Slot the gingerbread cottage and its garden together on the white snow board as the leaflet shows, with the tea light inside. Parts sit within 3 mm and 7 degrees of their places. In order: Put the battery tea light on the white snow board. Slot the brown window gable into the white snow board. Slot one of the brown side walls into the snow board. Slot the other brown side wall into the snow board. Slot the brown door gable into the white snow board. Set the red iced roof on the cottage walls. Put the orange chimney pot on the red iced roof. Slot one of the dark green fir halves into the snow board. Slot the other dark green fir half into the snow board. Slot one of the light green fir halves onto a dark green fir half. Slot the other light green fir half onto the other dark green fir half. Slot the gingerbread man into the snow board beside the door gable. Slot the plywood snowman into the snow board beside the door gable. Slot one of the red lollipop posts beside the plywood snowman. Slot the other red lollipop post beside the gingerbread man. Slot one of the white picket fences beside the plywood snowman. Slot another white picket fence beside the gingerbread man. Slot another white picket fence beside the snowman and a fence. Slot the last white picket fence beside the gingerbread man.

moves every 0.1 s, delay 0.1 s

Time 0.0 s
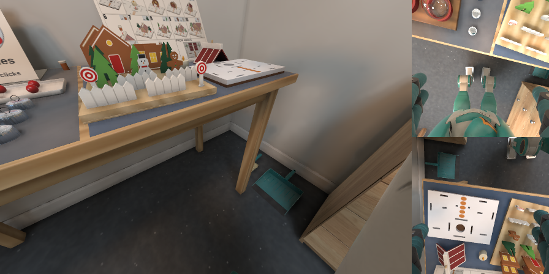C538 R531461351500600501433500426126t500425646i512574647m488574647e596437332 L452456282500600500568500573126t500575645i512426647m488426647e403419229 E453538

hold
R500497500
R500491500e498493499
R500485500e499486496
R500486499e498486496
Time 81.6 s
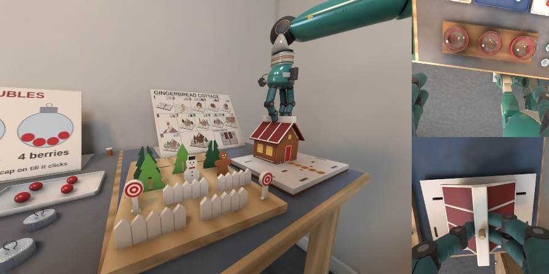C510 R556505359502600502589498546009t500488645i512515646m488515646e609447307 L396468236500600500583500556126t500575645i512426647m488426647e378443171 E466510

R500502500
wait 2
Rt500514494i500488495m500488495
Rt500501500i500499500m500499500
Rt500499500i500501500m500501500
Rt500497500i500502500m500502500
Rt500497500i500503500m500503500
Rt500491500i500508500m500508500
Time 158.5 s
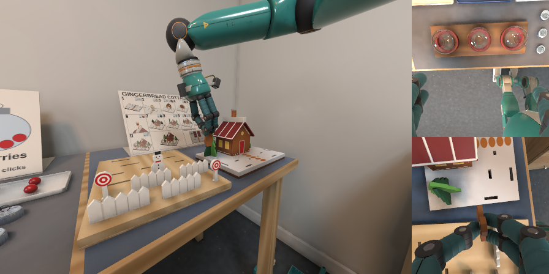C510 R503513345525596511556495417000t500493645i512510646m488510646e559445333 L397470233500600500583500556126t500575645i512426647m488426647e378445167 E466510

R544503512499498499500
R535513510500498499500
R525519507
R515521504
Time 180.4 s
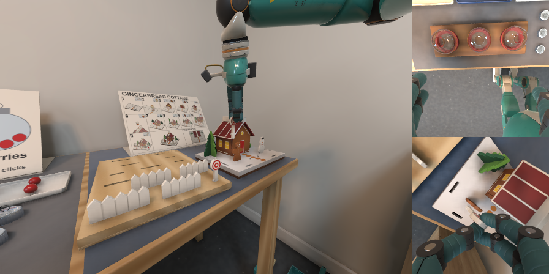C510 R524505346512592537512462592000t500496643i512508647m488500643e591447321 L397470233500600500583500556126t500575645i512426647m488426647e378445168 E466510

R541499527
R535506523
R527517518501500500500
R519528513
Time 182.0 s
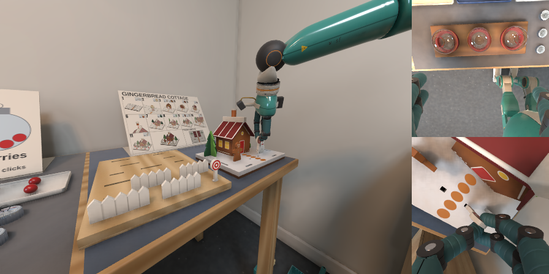C510 R548522362511592539510460591000t500496644i512508646m488500643e607451309 L397470233500600500583500556126t500575645i512426647m488426647e378445168 E466510

R500507500
R500506500
R500504500
hold
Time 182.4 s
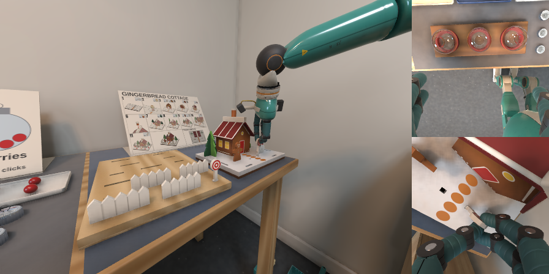C510 R548524362511591539510460591000t500496644i512508646m488500643e607451309 L397470233500600500583500556126t500575645i512426647m488426647e378445168 E466510

hold
R500499499i500472483m500486492
R500494499
R500491500
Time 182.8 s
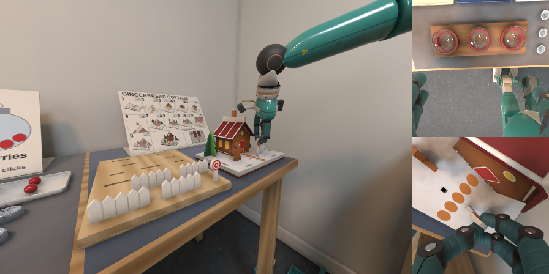C510 R547524361511591539510460591000t500496644i512508647m488500643e607451309 L397470233500600500583500556126t500575645i512426647m488426647e378445168 E466510

R500491500
R500494500
hold
hold
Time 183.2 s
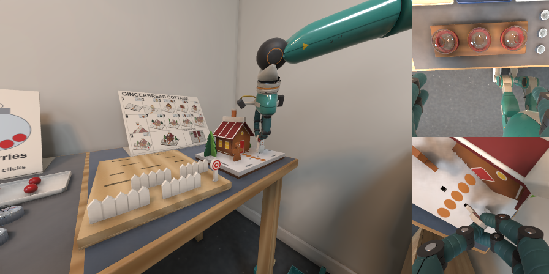C510 R547521361511591539509460591000t500496644i512508646m488500643e607451308 L397470233500600500583500556126t500575645i512426647m488426647e378445168 E466510

hold
R500501500
R500502500
R500503500
R500503500
hold
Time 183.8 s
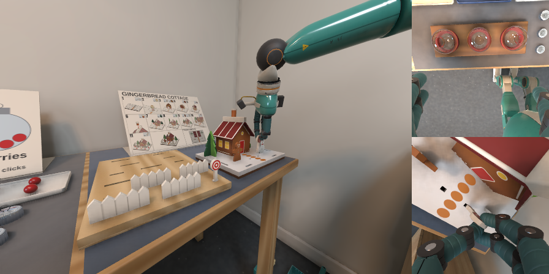C510 R548521361511591539509460591000t500496644i512508646m488500643e607451309 L397470233500600500583500556126t500575645i512426647m488426647e378445168 E466510

hold
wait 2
R500500501499500499500t500519489i500472482
R500501501498500498500
hold
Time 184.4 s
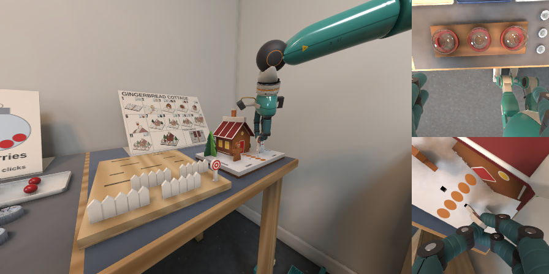C510 R548522361511592539509460591000t500496644i512508646m488500643e607451309 L397470233500600500583500556126t500575645i512426647m488426647e378445168 E466510

R500503500499500499500
R500505500499500499500
R500506500
R500506500
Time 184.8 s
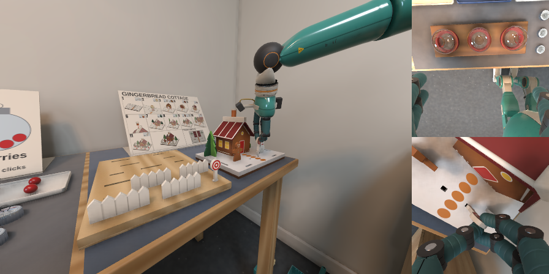C510 R547523362513592537509462592000t500496644i512507646m488500643e605451310 L397470233500600500583500556126t500575645i512426647m488426647e378445168 E466510

R500504500
R500502500
hold
hold
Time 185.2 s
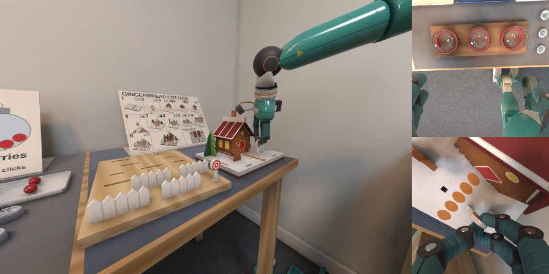C510 R548525362513592537508462592000t500496644i512507646m488500643e605451311 L397470233500600500583500556126t500575645i512426647m488426647e378445168 E466510

R500503500
R500505500
R500506500
R500505500
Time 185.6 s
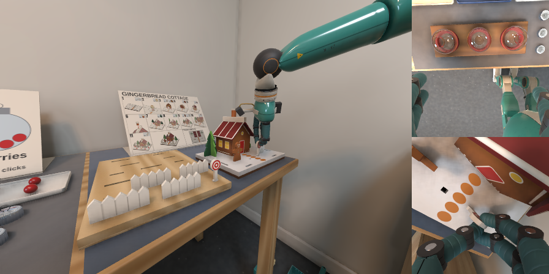C510 R548526362513592537509462592000t500496644i512507646m488500643e605451311 L397470233500600500583500556126t500575645i512426647m488426647e378445168 E466510

Ri500471481
hold
R500502500
hold
Rt500514493i500477487m500490495
Rt500505498i500492496m500496498
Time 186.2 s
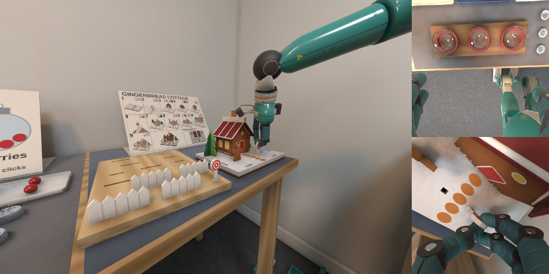C510 R548527362513592537509462592000t500496644i512507646m488500643e605451311 L397470233500600500583500556126t500575645i512426647m488426647e378445168 E466510

Rt500499500i500501500m500501500
Rt500498500i500502500m500502500
Rt500497500i500502500m500502500
Rt500496500i500503500m500503500
